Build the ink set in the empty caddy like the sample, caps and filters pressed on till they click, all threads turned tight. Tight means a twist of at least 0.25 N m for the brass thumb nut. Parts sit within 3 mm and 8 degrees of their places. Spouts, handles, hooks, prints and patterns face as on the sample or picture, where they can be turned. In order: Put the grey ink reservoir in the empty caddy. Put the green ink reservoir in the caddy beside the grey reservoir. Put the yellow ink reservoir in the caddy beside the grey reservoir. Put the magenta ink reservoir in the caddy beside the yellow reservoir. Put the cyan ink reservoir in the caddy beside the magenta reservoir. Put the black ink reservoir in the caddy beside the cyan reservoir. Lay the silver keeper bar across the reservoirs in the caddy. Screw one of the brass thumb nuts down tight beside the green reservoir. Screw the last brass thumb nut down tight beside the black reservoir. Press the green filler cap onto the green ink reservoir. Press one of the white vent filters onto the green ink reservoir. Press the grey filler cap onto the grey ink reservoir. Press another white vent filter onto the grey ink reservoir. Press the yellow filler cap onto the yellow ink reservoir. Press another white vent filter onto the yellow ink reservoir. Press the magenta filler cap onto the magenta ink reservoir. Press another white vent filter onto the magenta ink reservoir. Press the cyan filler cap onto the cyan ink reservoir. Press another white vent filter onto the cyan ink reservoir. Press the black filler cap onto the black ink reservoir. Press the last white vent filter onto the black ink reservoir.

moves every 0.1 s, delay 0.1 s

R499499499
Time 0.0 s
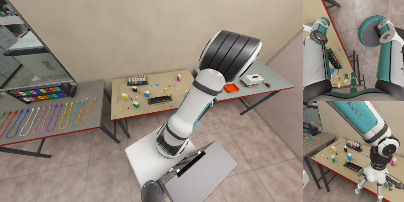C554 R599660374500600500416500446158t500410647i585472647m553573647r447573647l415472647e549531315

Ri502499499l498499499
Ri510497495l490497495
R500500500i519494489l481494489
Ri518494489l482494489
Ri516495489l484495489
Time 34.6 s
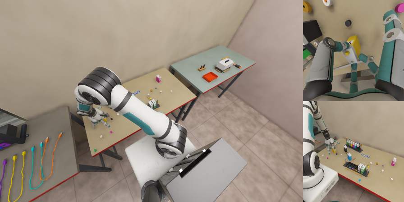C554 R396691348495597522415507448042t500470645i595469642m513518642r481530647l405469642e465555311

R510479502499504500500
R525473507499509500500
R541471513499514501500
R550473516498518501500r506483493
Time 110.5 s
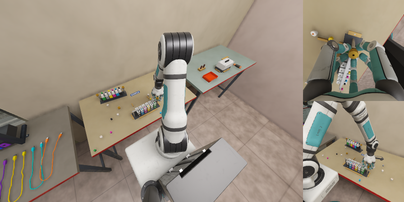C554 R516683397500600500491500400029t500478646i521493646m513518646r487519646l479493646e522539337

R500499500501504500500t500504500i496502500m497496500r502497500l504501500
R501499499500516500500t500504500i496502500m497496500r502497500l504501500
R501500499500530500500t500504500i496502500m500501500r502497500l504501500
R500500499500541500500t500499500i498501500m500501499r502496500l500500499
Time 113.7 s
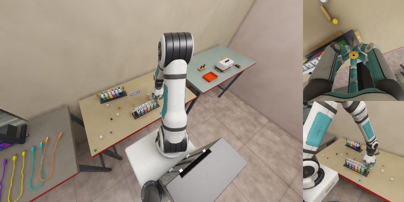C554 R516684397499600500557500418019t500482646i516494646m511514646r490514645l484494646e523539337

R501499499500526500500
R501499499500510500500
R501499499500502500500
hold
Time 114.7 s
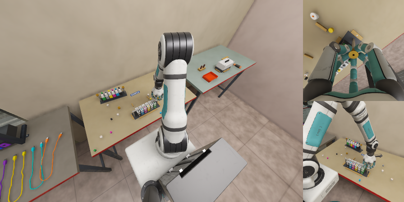C554 R516684397500600500530500405023t500480646i518493647m512516647r489516646l482493647e522539337

R501500500500498500500t500498499i502499499m501502499r499501499l499500499
R501499499500487500500t500497499i503499499m502503499r498502499l497499499
R501499499500473500500i502499500r498502499
R500499499500461500500t500499500m501501500
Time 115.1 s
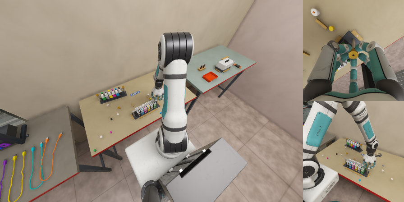C554 R516684397500600500543500410027t500478645i520492645m513518646r488517645l480493646e522539337

R500499499500453500500
R500499499500450500500t500500501i501500501m501500501r499501501l499500501
R501499499500449501500t500499501m501501501l498500501
R501500500500449501500i501501501
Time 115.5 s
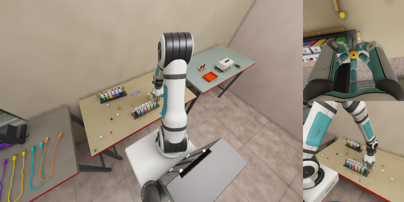C554 R516684397500600500591500458030t500477646i521492646m514519646r487518645l479492646e522539337

R501500500501448500500r499501501
R500499499501448500500i501500500
R500499498500448500500
R501499499500447500500
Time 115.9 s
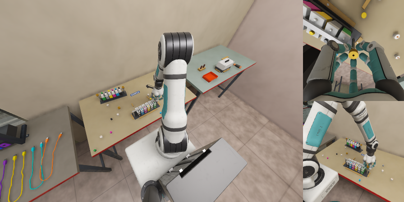C554 R516684397500600500591500542032t500476646i523492647m514519647r486519646l478493646e522539337

R501499500500446500500
R501499499500446500500
R501499499500446500500
R500499499500446500500
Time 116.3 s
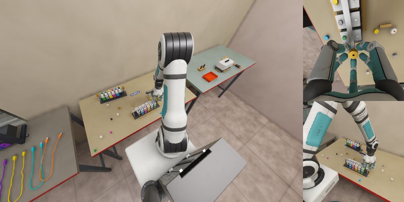C554 R516684397500600500532500595032t500476646i523492647m514519647r486519647l478493646e522539337

R500499499500446500500
R500500499500446500500
R501500499500446500500
R501499499500446500500
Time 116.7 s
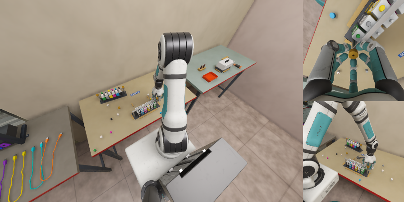C554 R516684397500600500463500593032t500476646i523492647m514519647r486519647l478493646e522539337

R501499499500447500500
R501499499500447500500
R500499499500446500500
R500499500500446500500
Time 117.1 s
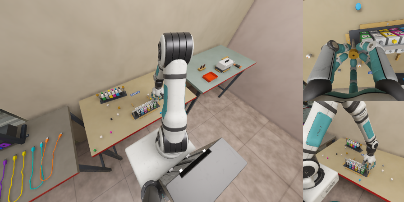C554 R516684397500600500408500538032t500476646i523492647m514519647r486519647l478493646e522539337

R501499499501448500500
R501499499501449500500
R501499499500448500500
R500499499500448500500
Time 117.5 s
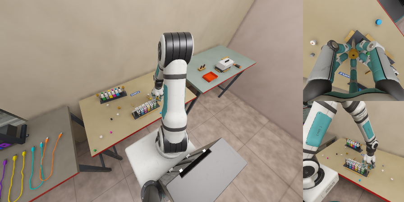C554 R516684398500600500407500462032t500476646i523492647m514519647r486519647l478493646e522539337

R500500499500449500500
R501499499500449500500
R501499499500453500500
R501499499500459500500
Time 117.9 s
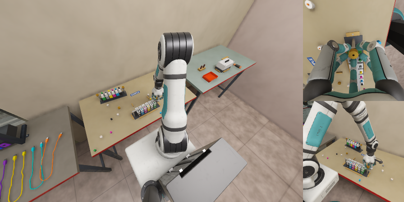C554 R516684398500600500459500409032t500476646i523492647m514519647r486519647l478493646e522539337

R500500499500474500500
R500499499500490500500
hold
R501499499
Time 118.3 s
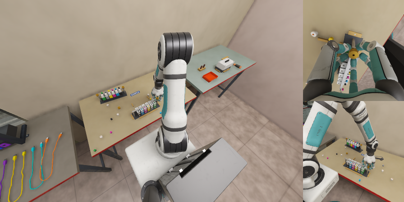C554 R516684397500600500490500401032t500476646i523492647m514519647r486519647l478493646e522539337

hold
hold
hold
R501500499
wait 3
Rt500502500i497501500m498498500r502498500l502501500
Rt500504500i495502500m497496500r503496500l504502500
R500499500500501500500t500505500i495502500m497496500
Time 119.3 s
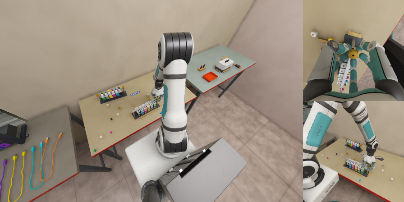C554 R516684397500600500489500401030t500477646i522493647m514518647r487519647l478493646e522539337

R500499500500504500500t500505500i495502500m496496500r503496500l504501500
R501499499500516500500t500504500i495502500m496495500r503496500l505501500
R501499499501530500500t500501500i498501499m499499499r501499500l501500500
R501500499501541500500t500506497i490503494m494492494r506492495l509503495
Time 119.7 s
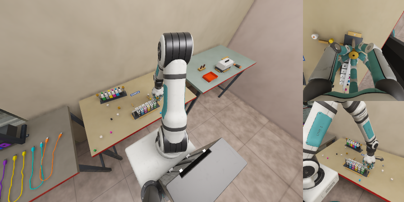C554 R516684398500600500479500402022t500482647i518494648m511515648r489516647l481494647e522539337

R501500499500548500500t500512493i482506489m489485489r510485489l517505489
R501499499500551500500t500516490i476508484m485480484r514480484l524507484
R501499499500551500500l523506485
R501498499500551500500m485482485l522505486
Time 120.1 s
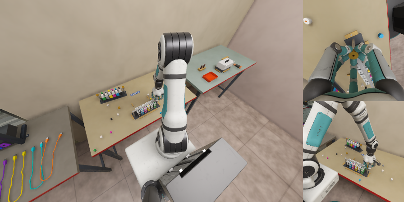C554 R516684397501600500417501445018t500483646i517495646m511513646r490514646l482496646e522539337

R501498499500552500500r513481486
R500498500501552500500l522504486
R500498500501551500500
R501498500500551500500
